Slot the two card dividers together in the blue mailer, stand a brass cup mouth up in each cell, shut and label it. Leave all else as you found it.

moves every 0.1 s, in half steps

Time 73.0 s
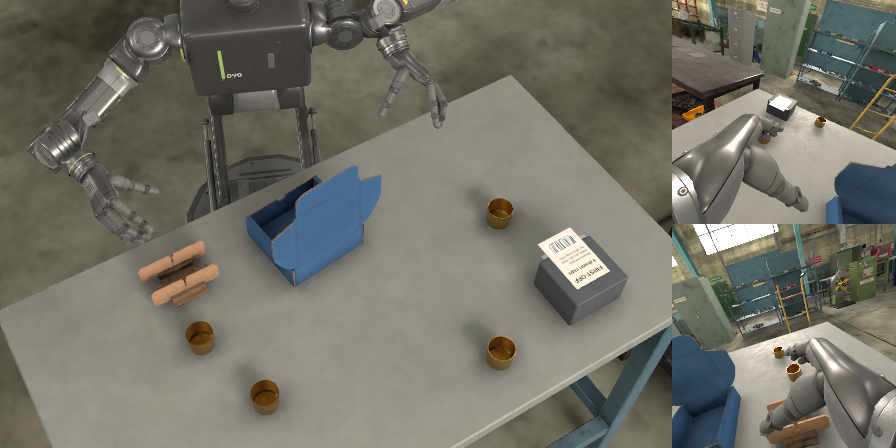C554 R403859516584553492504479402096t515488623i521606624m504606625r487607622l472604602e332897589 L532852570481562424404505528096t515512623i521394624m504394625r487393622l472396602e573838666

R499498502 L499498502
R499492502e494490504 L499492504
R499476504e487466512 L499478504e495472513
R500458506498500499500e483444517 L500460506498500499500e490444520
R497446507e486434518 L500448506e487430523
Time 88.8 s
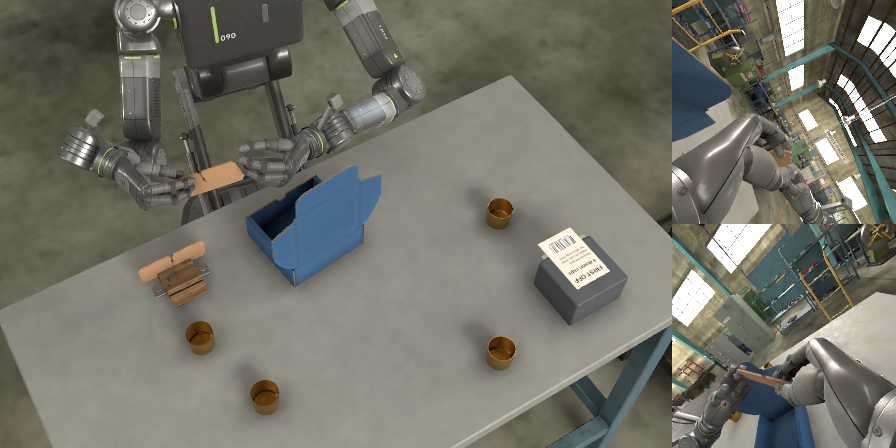C554 R424840519597519517518496402000t513539624i524552626m506553624r490543555l478542551e385897580 L451830526406470486484505599018t515471624i524435626m507440623r490460566l479461559e528881617

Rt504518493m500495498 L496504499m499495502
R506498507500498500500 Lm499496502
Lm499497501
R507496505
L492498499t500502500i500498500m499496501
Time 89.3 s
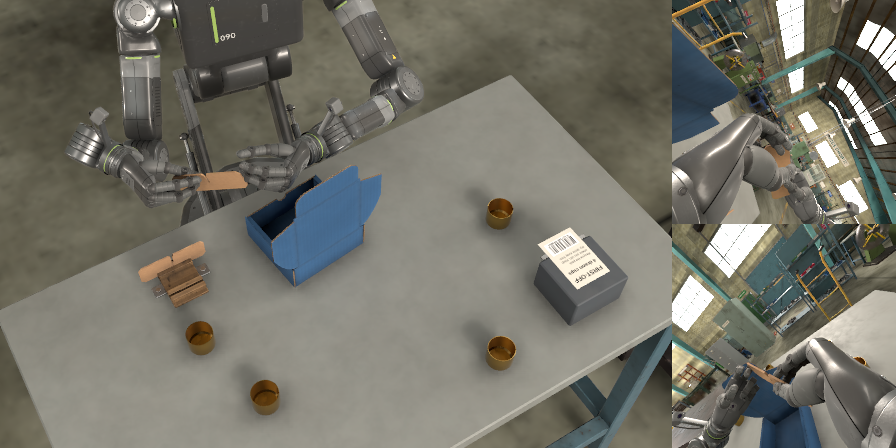C554 R426840520598517515515497401000t516539625i524554626m507552624r490543555l478542551e385898581 L451832525406469485482505598021t515471624i524435626m507435626r490460566l479461559e528882617

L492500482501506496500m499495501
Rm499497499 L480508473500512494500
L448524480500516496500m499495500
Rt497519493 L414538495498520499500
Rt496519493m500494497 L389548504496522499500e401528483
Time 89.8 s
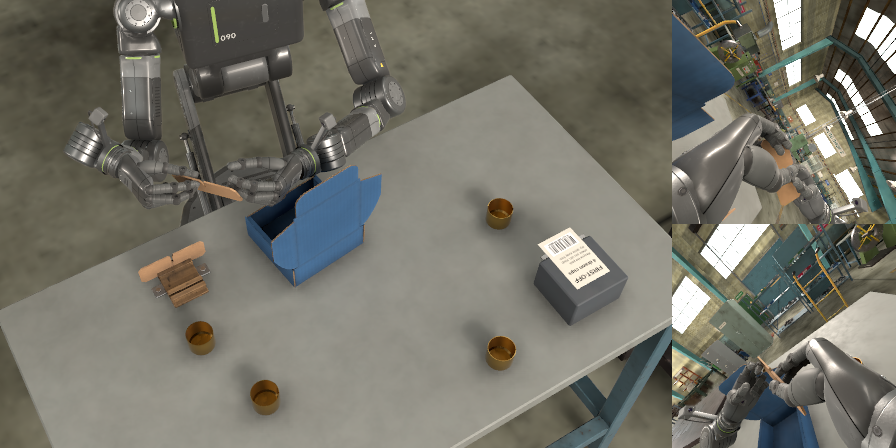C554 R425840519598517512512498401005t524538625i523559628m506555625r490543555l478542551e384898581 L444837520405471493490507599023t515472624i524433626m507436624r490460566l479461559e515886613

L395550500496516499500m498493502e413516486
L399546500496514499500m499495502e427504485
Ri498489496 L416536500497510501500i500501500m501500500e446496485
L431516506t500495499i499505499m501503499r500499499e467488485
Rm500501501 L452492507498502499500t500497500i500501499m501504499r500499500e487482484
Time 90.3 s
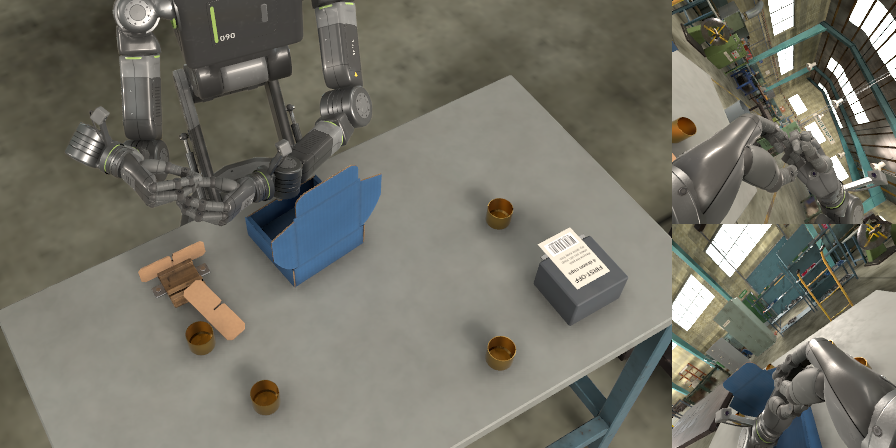C554 R426839520597517515516497401000t518545623i525553626m506546621r490543555l478542551e385898581 L421848518404470501499508600026t515472624i524431626m506431625r490460566l479461559e499887610

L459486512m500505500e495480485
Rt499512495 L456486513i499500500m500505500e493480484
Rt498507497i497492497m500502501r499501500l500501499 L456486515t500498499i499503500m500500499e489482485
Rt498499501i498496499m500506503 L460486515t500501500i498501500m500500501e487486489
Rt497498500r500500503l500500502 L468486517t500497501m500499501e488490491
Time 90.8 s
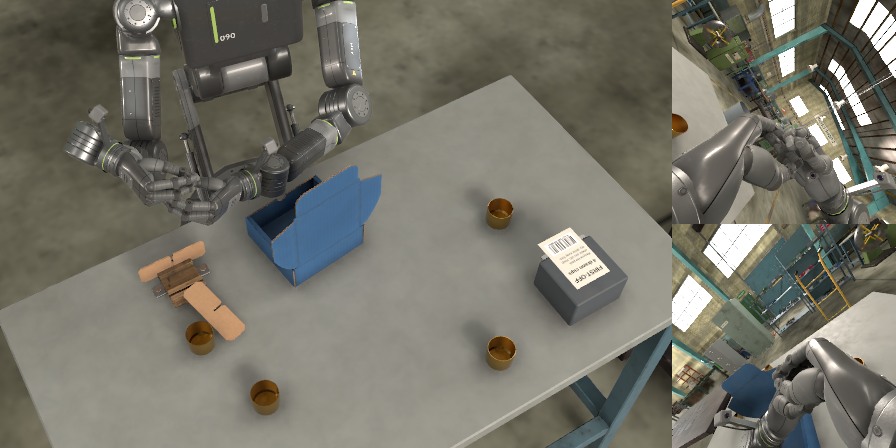C554 R425839520598517514514497401000t517545623i525553626m506547622r490543553l478542549e384898580 L415846518404471500497508600025t515469624i525426626m506433625r490459566l479461559e498884607

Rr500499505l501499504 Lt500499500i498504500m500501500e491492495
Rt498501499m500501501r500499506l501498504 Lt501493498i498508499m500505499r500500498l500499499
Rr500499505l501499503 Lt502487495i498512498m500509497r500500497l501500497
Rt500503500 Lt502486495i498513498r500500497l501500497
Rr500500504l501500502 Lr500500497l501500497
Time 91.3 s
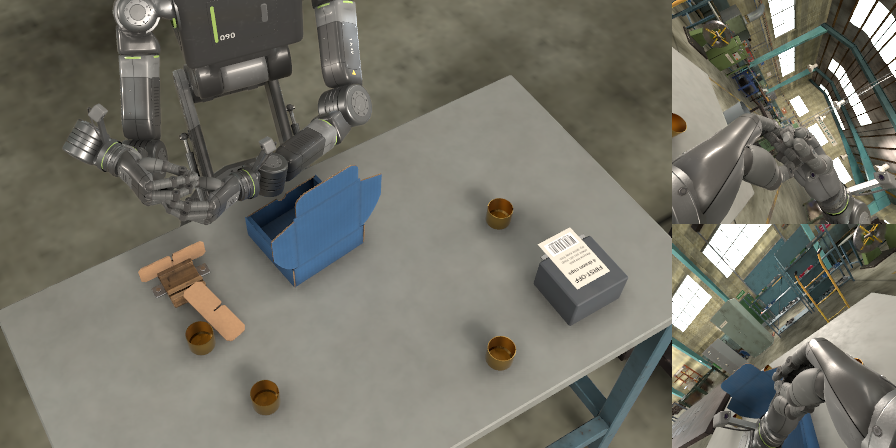C554 R425839520598518513514497401000t516542624i524551626m506551624r490541556l478540552e384898580 L415846518404471500497508600024t515466623i525424626m506431625r490459563l479461557e498883607

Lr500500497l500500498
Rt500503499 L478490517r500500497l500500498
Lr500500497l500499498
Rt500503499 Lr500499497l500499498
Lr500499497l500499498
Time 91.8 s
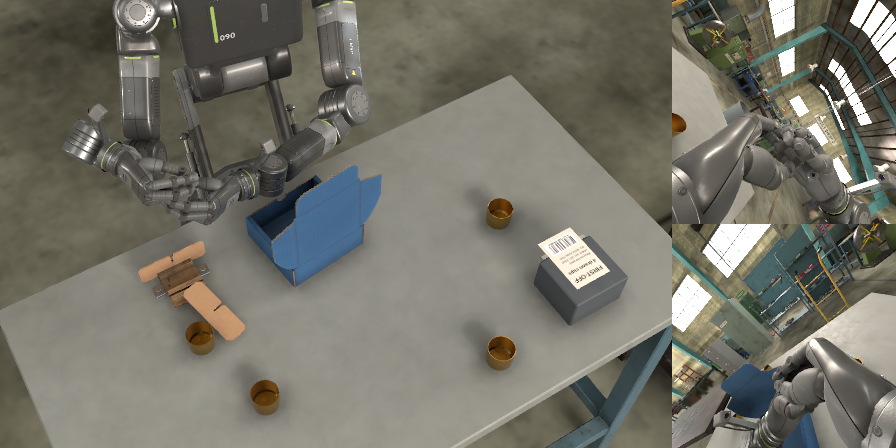C554 R425839520597518513514497401000t516543624i524552626m506551625r491541557l479540553e384898580 L415846518404471500497508600024t515466623i525423626m506431625r490459559l479460553e498883607

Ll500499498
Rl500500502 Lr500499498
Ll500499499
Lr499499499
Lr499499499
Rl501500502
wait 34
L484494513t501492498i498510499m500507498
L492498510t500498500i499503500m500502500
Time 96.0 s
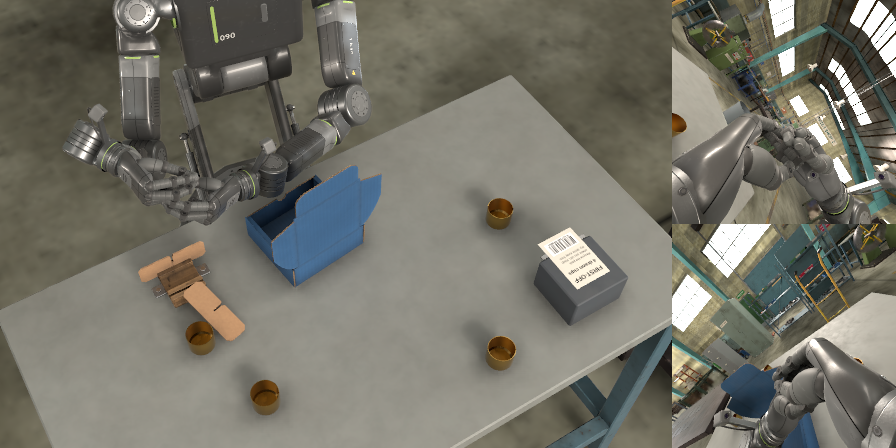C554 R425839520597518513514497401000t516543624i524552626m506551625r491541557l479540553e384898580 L415846518404471500498508600024t515466623i525423626m507431625r490457556l478458551e498883607

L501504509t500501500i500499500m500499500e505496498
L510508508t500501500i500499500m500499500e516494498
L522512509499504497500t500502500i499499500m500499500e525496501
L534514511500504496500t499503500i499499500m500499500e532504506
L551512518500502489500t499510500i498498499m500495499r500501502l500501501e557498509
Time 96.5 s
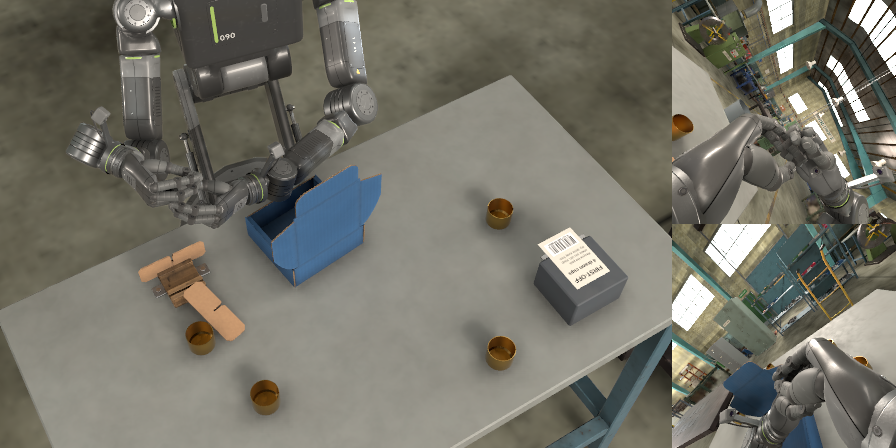C554 R427840520597516516516497401000t516543624i524552626m506551624r490541560l479540555e385898581 L419849519404472503500509600031t515468623i526418626m507427626r490457556l478458551e503884608

L560506521502500484500t500512501m500496499r500501504l500502504e582482510
L569500527502500479500t500511501i498500499l501503504e599462510
R499502502499502502500 L569500533500502477500t501500501i499503500m499503500r500501508l501502507e602452514
R495522496499508504500t499494501i501506501m501508502r500500502l500500501e472514517 L557490548489508479500i500509500m499509500
R491544490495514507500t499477502i501521501m501523502r500499504l501499502e462526532 L536480561477516482500i500512500m500512500
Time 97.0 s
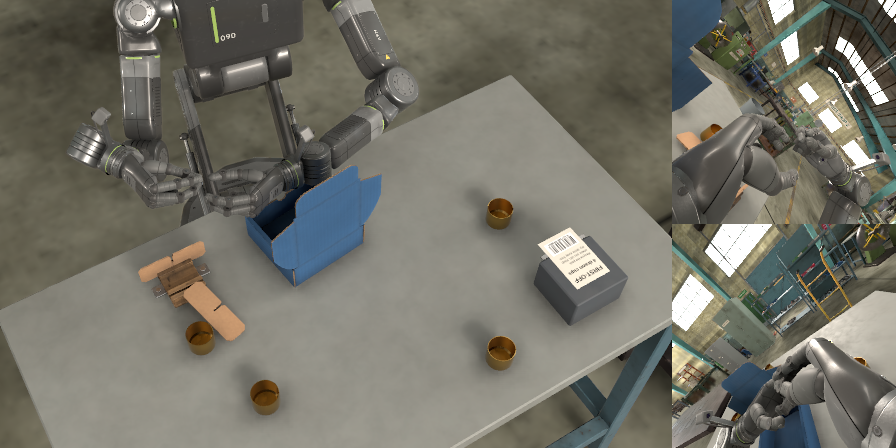C554 R427841520597518514514497401000t516542624i524553626m506553625r490541560l479540555e383899582 L435851526401490505504510599038t515477624i524421625m506427625r490460564l479462559e526876612

R488560480493522512500t500469501i502534500m500526501r500499505l501498503 L525474568470518484500t500497500i500512500m500505500
R491566473494528517500t500473499i500523499m500525499r500499503l500499503 L522474566469518486500t500497500i500510500m500504500
R498570467494528521500i498514498r500500502 L519476561469520486500t500497500i500504500
R501570464494528521500 L514478557469520486500t500497500i500503500
R504570463496530522500l500500501 L508480552469520486500t500497500m500502500
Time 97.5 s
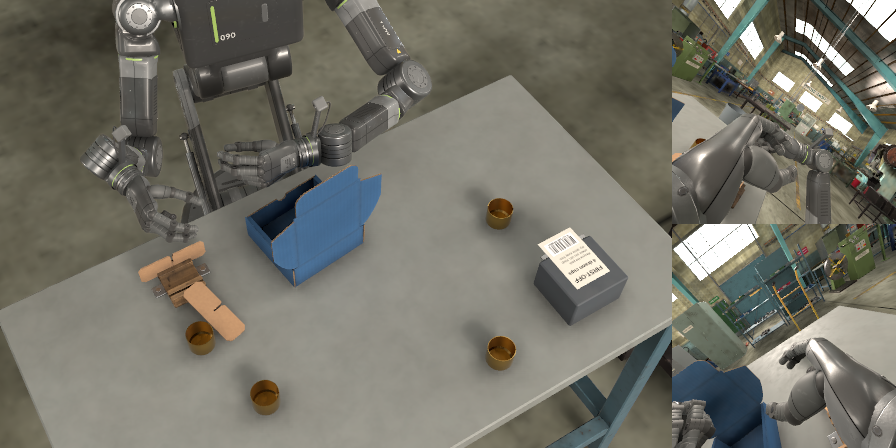C554 R424860511594533490493491401062t515509624i524585626m507586625r491540565l479539559e379906591 L440846543403508522523535591023t515473624i524434625m506436625r490459566l478462559e532877617

R506568464500530523500e487514523 L502482550471518487500t500499500m501500500
R507564466504528523500i500501500e486508514 L495482545469520486500t500497500i500501500m500501500
R506558468508528524500 L490484543469520486500t500499500m500499500
R507550471510526523500 L489486539471520487500e497482486
R508540473512524524500e509492487 L493486536471520487500
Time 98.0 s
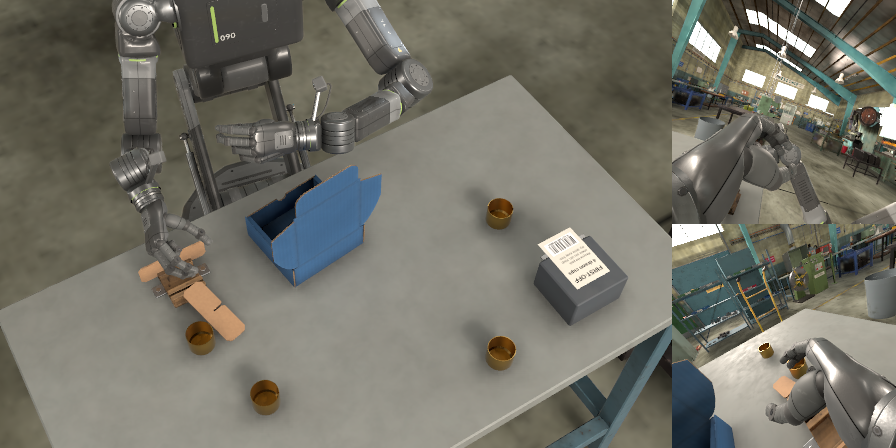C554 R425877500580552470470491405064t515508624i523586626m507586625r491540566l479539560e380909595 L439843555410528533543553573020t516470624i524436625m506436625r490459566l478462559e533874615

R506532479514524525500e497484475 L493486534470520488500
R503524482516524525500e503480469 L491484533470520488500
R502518484518522524500 L493484534470520488500
R504510484521520523500 L496482533468522490500
R504506489521518523500 L501482530469522490500
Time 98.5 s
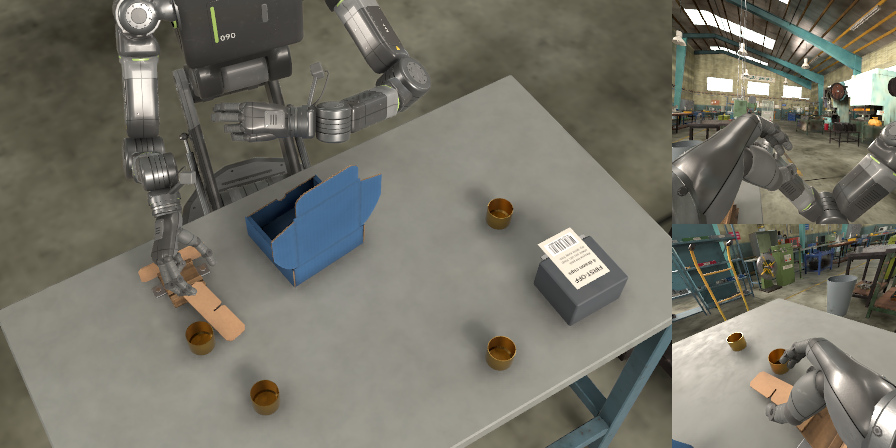C554 R426885495559573466452497412064t515508624i523586626m507586625r491540566l479539560e383903587 L438840563421547538561564547020t516470624i524436625m506435625r490459566l478462559e530869611

R505504491521518523500 L503482527471520491500
R505502493523516524500e515458455 L504482527469522490500
R502500494523516524500e504452450 L503486527469522490500
R498498493523516524500 L501488524475518492500
R500498494526514523500 L500490517481514495500
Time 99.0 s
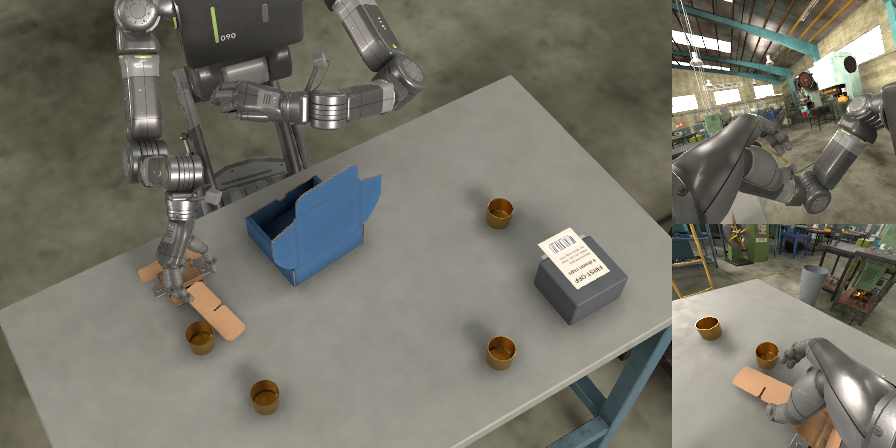C554 R425887492537589475439503420064t515508624i523586626m507586625r491540566l479539560e388893576 L439838569432563538572567517020t516470624i524436625m506435625r490459566l478462559e528863607

R501498496526514523500 L500492511488508498500
R503500499526512523500
R503500499523510519500
R500500500516508515500 L501498503
R499500502508504507500
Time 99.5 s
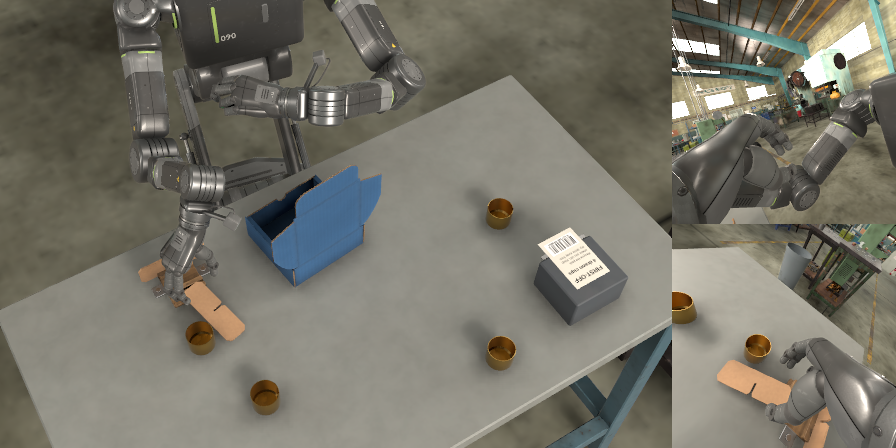C554 R425888492519598491431507428064t515508624i523586626m507586625r491540566l479539560e395882568 L439837570434566537574567511020t516470624i524436625m506435625r490459566l478462559e527862606

hold
R501498503500500500500
hold
R501500503t500501500
R502516501499500502500i500499500m500499500
R504534500500500504500
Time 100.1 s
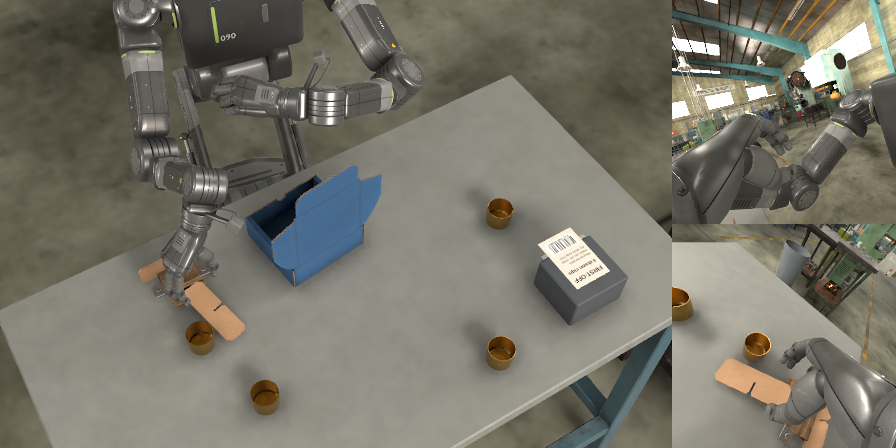C554 R425890492517598493430506429063t515508624i523586626m507586625r491540566l479539560e395882568 L439837570434566537573567511020t516470624i524436625m506435625r490459566l478462559e527862606

R507544498500500506500
R505542498500500506500t500501500
R504536500i500499500
R504530500499500502500
R504526501e494506504
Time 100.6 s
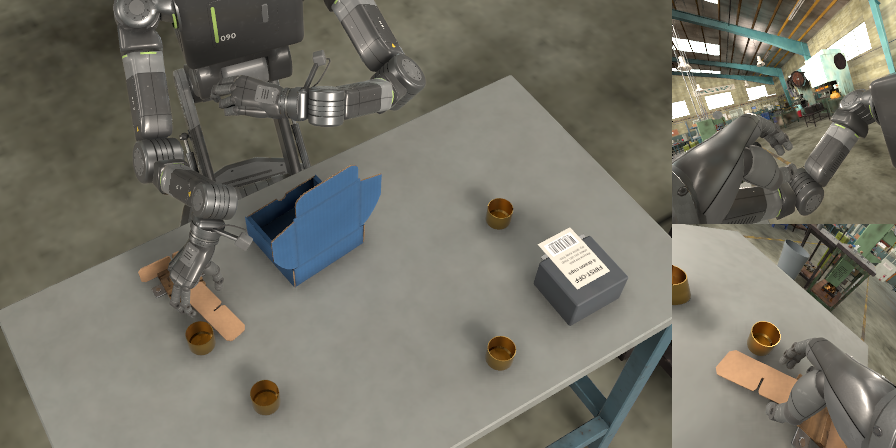C554 R426901491512599493430504429061t515509624i523585626m507585625r491540566l479539560e396886571 L439837570434566537573567511020t516470624i524436625m506435625r490459566l478462559e527862606

R504522501
R502512501
hold
hold
Rt500503500i500498500m500497500
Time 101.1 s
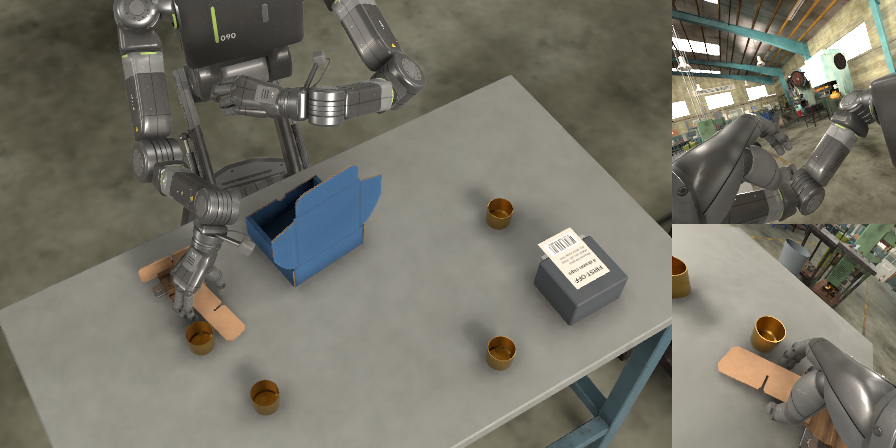C554 R426904491512599493430504429061t515509624i523585626m507585625r491540566l479539560e395886571 L439837570434566537573567511020t516470624i524436625m506435625r490459566l478462559e527862606

Rt500505500i500495500m500495500
Rt500505500m500495500
Rt500505500i500495500m500495500
R499498502t500504500i500495500m500495500
Rt500504500i500495500m500495500
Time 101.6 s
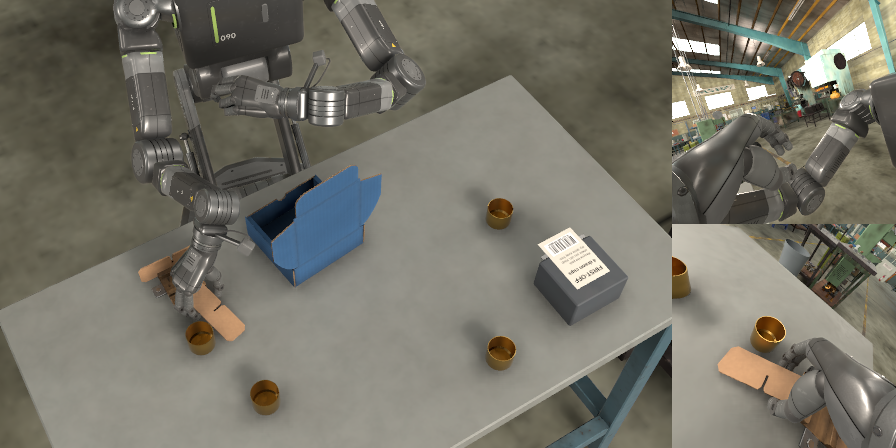C554 R426904490512599493430504429047t515516624i523577626m506577625r491540566l479539560e395886571 L439837570434566537573567511020t516470624i524436625m506435625r490459566l478462559e527862606

Rt500504500i500495500m500495500
Rt500499500i501500500m500495500
Rt500504500i500498500m500499500
Rt500509499i500496499m500498499r500500498l500501498
Rt501513498i499494499m500497498r500500497l501500497
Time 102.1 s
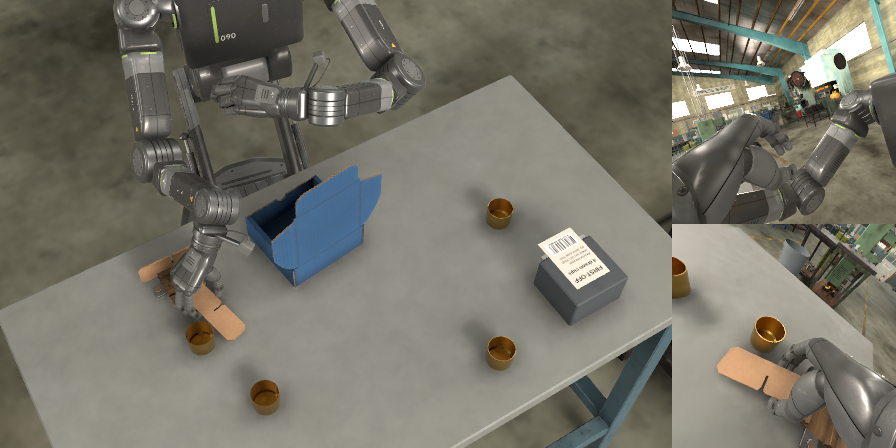C554 R426904490512599493430504429044t515516624i524576625m506574625r491541564l478539559e395886571 L439837570434566537573567511020t516470624i524436625m506435625r490459566l478462559e527862606

Rl501501497
Rt501512498i499492499m500495499r499500497l501501497
Rr499500497
Rt500509499i500494499m500495499r500500497l500500498
R501496503i500495500m500496500r500501497l500500498
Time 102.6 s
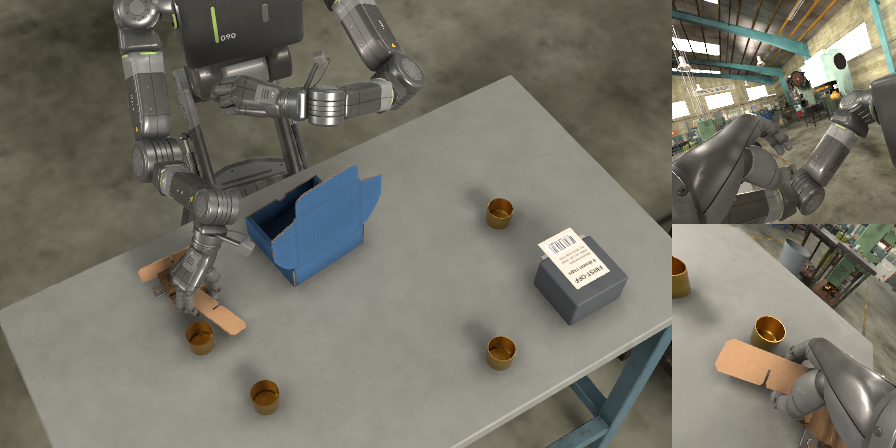C554 R426904490512599493430504429028t515526623i523570625m506568624r490541560l479540554e395887571 L439837570434566537573567511020t516470624i524436625m506435625r490459566l478462559e527862606

R501488503t500506500m500496500l500500498
R499478502t501507499i500495500m500497500r500501497l500501498
R499468502t501508498i500495499m500496499l500501498
R499460502t500506499i500495499m500496500r500501498
R501454503l500501499
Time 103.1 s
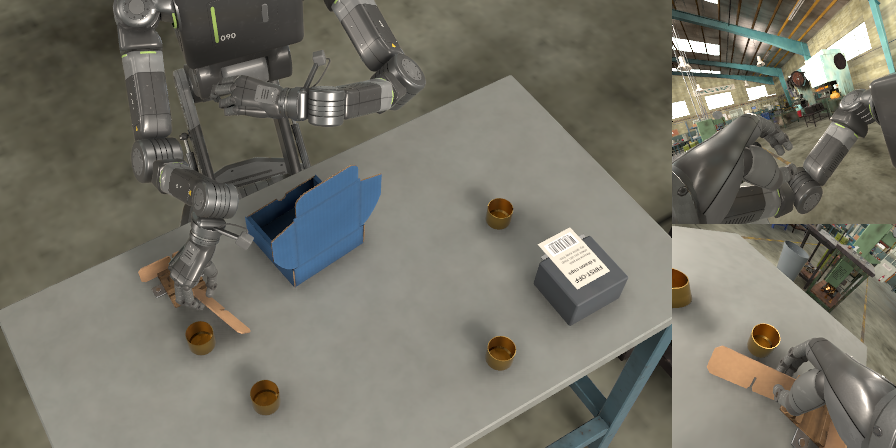C554 R426897490512599493430504429012t516535622i523562624m506562624r490542556l478541551e396884570 L439837570434566537573567511020t516470624i524436625m506435625r490459566l478462559e527862606

R499454504498498499500t499496502i500499501m500500502r500498510l501498508
R492462510497492497500t499497502i500500501m500498501r500498510
R490480509t500499502i500499501m500497501
Rt500502501i500497500m500495500l500500502
R501498503t500504500i500496500m500495500
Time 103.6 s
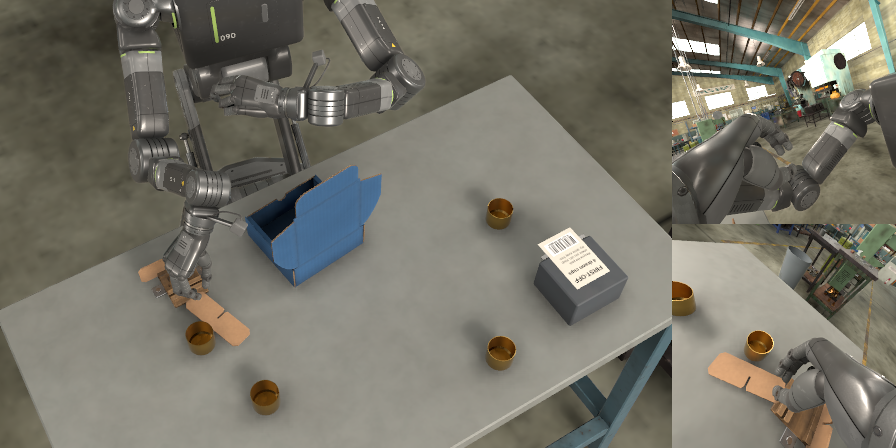C554 R425891491514599492432504426011t515533624i523561625m506559625r490540566l479539560e394883569 L439837570434566537574567511020t516470624i524436625m506435625r490459566l478462559e527862606

Rt500505500i500496500m500495500
R501496503t500505500i500496500m500495500
Rt500504500i500496500m500495500
R499498502t500496500i500503500m500506500
R500504500501498503500t500490500i500509500m500513500
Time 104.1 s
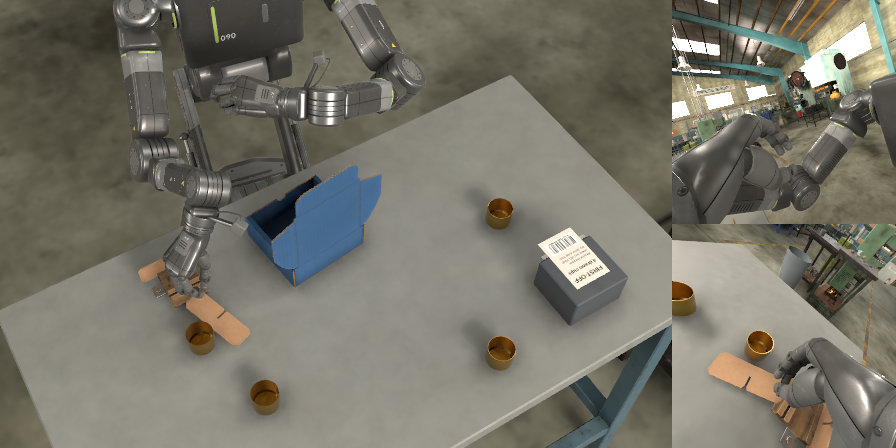C554 R425891491514599492433504426005t515537624i523557625m507556625r490540566l479539560e394883569 L439837570434566537573567511020t516470624i524436625m506435625r490459566l478462559e527862606

R501510496503498508500t500485500i500515500m500516500
R504512495503498510500t500483500i500517500m500517500
R504512495503496508500t500487500m500513500
R503514497505496508500
R501512496505496508500
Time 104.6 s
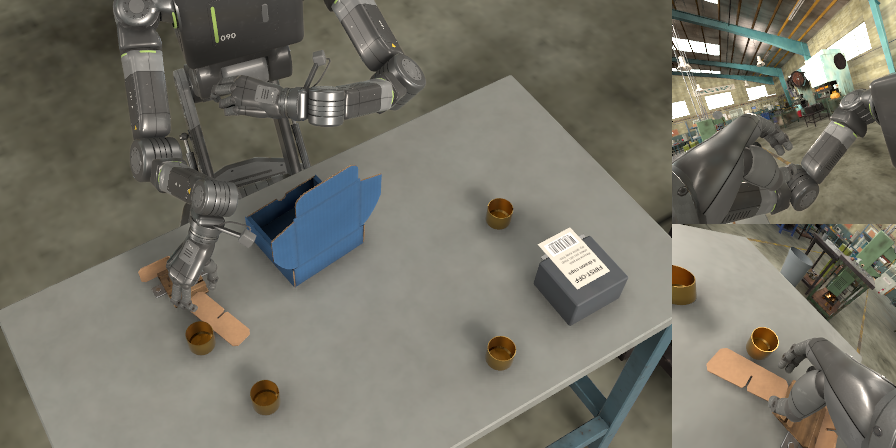C554 R425896490506600497435502424044t515517624i523576625m507577625r490540566l479539560e396882568 L439837570434566537574567511020t516470624i524436625m506435625r490459566l478462559e527862606

R502512494503498508500
R502510494503498508500t500499500i500502500m500501500
R503506499t500493500i500507500m500506500
Rt500492500i500508500m500507500
hold
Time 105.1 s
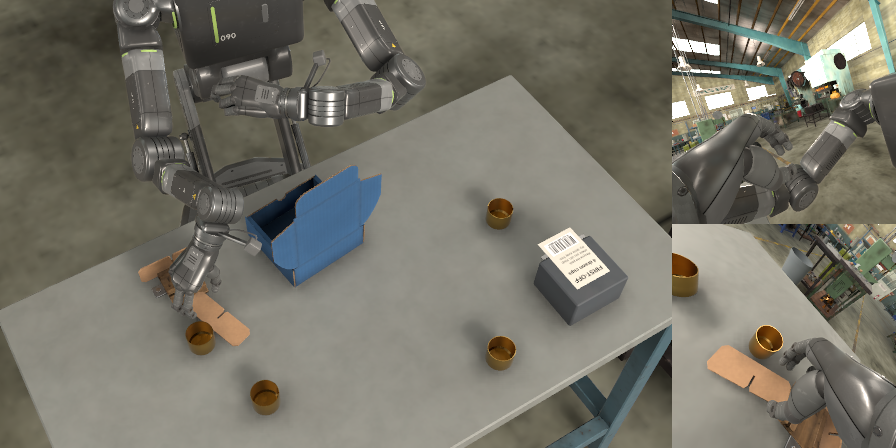C554 R426898489502600499436500424058t515510624i523584625m507583625r490540566l479539560e397880567 L439837570434566537573567511020t516470624i524436625m506435625r490459566l478462559e527862606

R499498504
hold
R499500502
R502510501
R501520503
